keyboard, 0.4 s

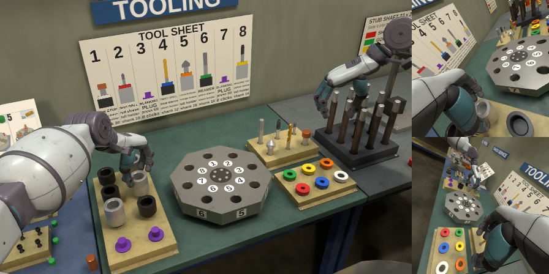R 359 522 855, -1 100 0, -98 -1 20, 45, tips 22 25 153, 34 91 155, 9 91 154. L -222 656 764, -1 100 0, -40 0 -92, 53, tips 21 -21 153, 34 -95 155, 9 -95 154. Base. Camera 766, -2 57 82, 100 4 0

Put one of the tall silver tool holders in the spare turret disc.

L> f16 x11 thumb 0 -5 0 index 0 2 0 middle 1 0 0
